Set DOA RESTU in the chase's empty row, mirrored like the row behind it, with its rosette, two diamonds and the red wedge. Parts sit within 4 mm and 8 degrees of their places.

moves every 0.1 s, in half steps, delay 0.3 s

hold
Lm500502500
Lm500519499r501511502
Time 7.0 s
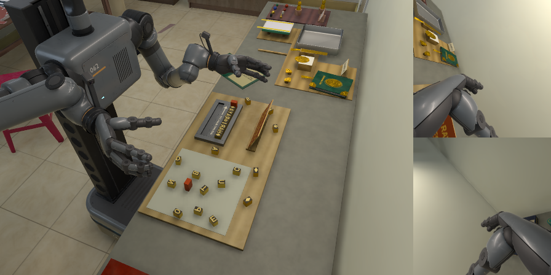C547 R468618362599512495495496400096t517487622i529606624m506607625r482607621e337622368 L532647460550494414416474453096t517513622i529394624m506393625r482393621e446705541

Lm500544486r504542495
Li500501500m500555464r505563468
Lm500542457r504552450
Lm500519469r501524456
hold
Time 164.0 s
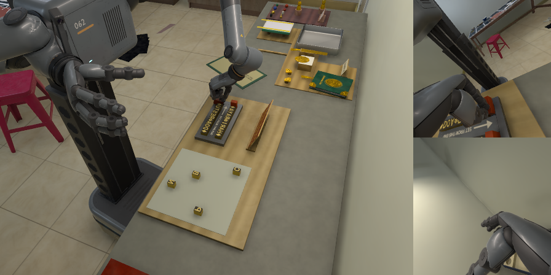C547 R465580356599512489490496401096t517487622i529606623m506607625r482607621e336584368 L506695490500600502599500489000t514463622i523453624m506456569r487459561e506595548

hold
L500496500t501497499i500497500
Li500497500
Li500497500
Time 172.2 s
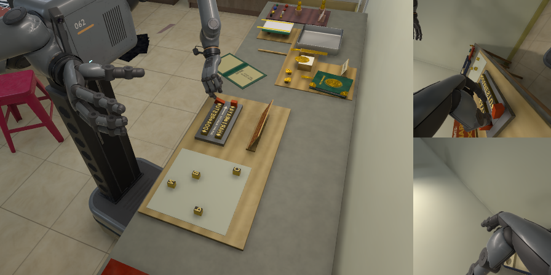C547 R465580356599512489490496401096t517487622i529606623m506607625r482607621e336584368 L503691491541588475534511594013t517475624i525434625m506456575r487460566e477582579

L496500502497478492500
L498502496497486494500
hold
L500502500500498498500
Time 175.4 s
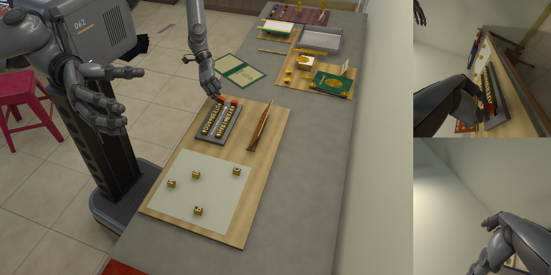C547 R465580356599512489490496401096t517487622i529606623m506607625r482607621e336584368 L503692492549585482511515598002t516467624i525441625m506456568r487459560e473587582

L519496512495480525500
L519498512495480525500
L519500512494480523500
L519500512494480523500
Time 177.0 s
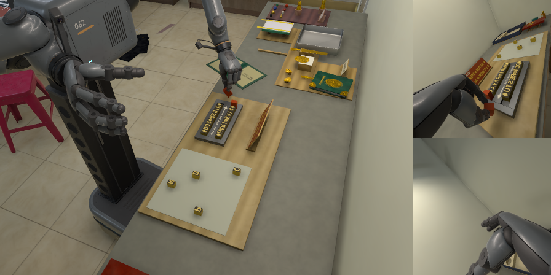C547 R465580356599512489490496401096t517487622i529606623m506607625r482607621e336585368 L514692501495598479444515582002t517467624i525441625m506456566r487458559e477578577

L505500506499494506500e506498503
L502502504499494506500
L504500500497494506500e504502504
L504502502499494508500e512498499
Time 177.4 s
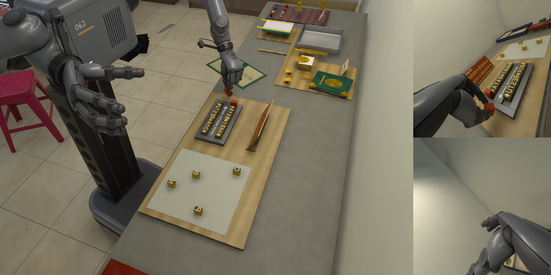C547 R465580356599512489490495401096t517487622i529606623m506607625r482607621e336585368 L515692502492597478440513579002t517467624i525441625m506456566r487458559e477578577

Re500498498 L504500502499492510500e510496497
L502502504499492510500e500504504
L502502504497492510500e505504506
L506502503497490512500e508504503
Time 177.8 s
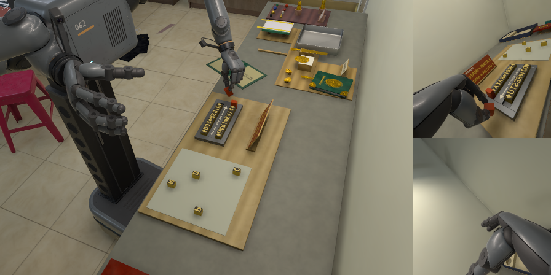C547 R465580356599512489490496401096t517487622i529606623m506607625r482607621e336585368 L516692502486596476435510576002t517467624i525441625m506456566r487458559e478578576

L508504503496484519500e510504499
Re502506498 L507508505496480523500e519496490
Re500508496 L505508508496480523500e519496488
Re500504500 L507508505496480523500e519498486
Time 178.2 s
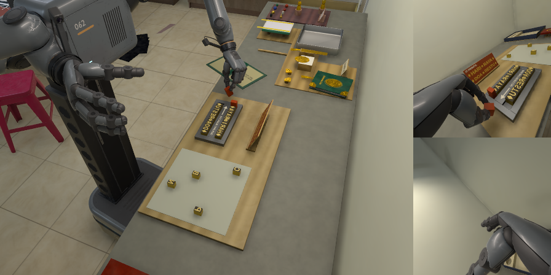C547 R465580356599512489490495401096t517487622i529606623m506607625r482607621e336583369 L517692503479594472429506570002t517467624i525441625m506456566r487458559e479579577

L505510506497480525500e517500486
L505510506495478525500
L505510506493476527500
L503510506494482521500
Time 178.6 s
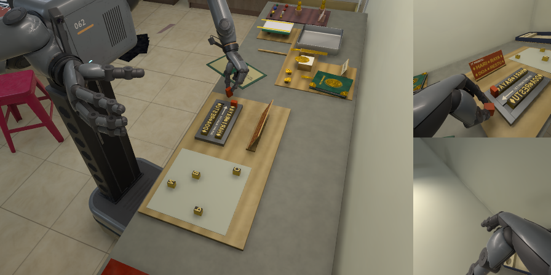C547 R465580356599512489490496401096t517487622i529606623m506607625r482607621e336584368 L517694504469588465419495559002t517467624i525441625m506456566r487458559e481580576

L498506504499492510500
hold
L500500500500500500500
hold
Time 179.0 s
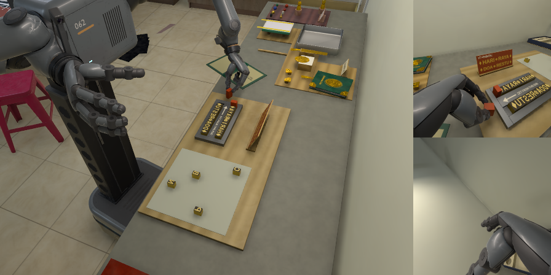C547 R465580356599512489490495401096t517487622i529606623m506607625r482607621e336584368 L518696504461582457414484548002t517467624i525441625m506456566r487458559e483581575

L500500500
L500504502502500500500
L501512506506498501500
L502514504506498501500
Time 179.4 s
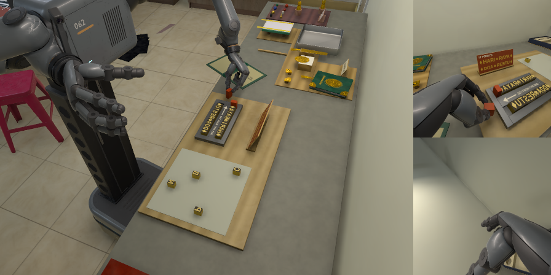C547 R465580356599512489490496401096t517487622i529606623m506607625r482607621e336584368 L518696504461582457414484548002t517467624i525441625m506456566r487458559e483581575

L504512502
L500510502
L498508502
Lt501496499i500505498
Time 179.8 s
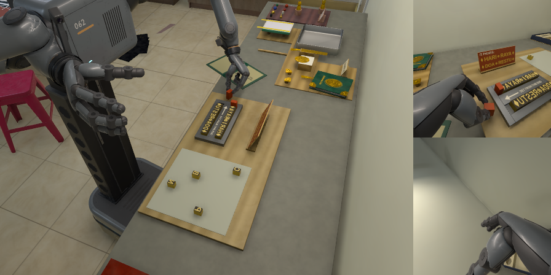C547 R465580356599512489490496401096t517487622i529606623m506607625r482607621e336584368 L518698505461583459413482547002t517467624i525441625m506456566r487458559e484582574

Lt500499500i500501500
Lt500501500i500499500
Lt500501500i500498500
Lt500502500i500498500
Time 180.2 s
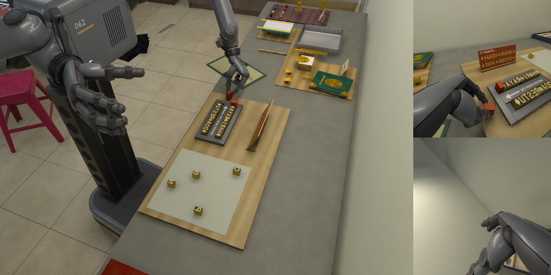C547 R465580356599512489490495401096t517487622i529606623m506607625r482607621e336584368 L518699505461583459413482547003t517468624i525440625m506456566r487458559e485582574

Lt500503500i500497500
Lt500506500i500493500m500500503r500501502
Lt500504500i500495500m500500505r500501505
Lm500500506r500501505
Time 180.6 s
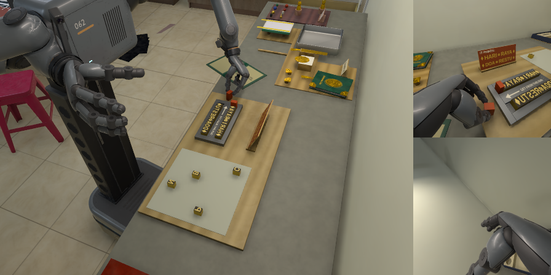C547 R465580356599512489490496401096t517487622i529606623m506607625r482607621e336584368 L518699505461583459413482547008t517471624i525437626m506456567r487458559e485582574

Lm500500505r500501505
hold
Lm500500502r500501502
L500496500r500500501
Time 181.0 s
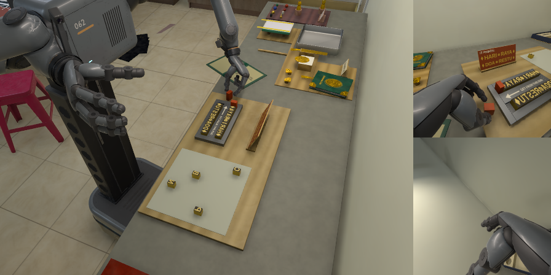C547 R465580356599512489490496401096t517487622i529606623m506607625r482607621e336584368 L518699505461583459413482547013t517474624i525433626m506456573r487459565e485582574

L500486500r500500501
L500472500502504500500
L502452498504512498500
L500442496505520493500t500503500i500497500
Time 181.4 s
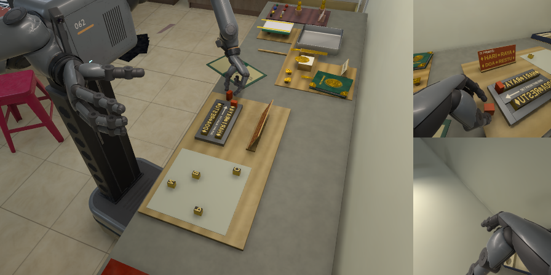C547 R465580356599512489490496401096t517487622i529606623m506607625r482607621e336584368 L518698505461583459413482547013t517474624i525433626m506456575r487460566e484581574

L500452496507528491500t500504500i500496500
L499468494507534491500
L501484492507536489500
L501496494507534489500
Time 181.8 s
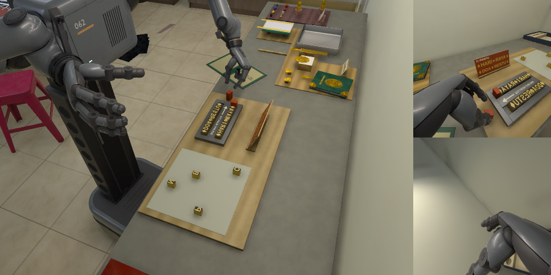C547 R465580356599512489490495401096t517487622i529606623m506607625r482607621e336584368 L518687505459586470422484561017t517477624i526430626m506456575r487460567e478577577

L499498494505534489500
L497498494503536488500
L497498494503536488500
L499498494503534488500
